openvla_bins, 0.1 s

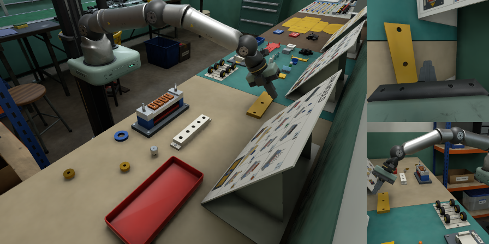R 355 -107 851, 59 72 36, 65 -16 -74, 0. Camera 516, 0 -78 -63

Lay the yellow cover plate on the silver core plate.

129 130 130 128 128 128 0
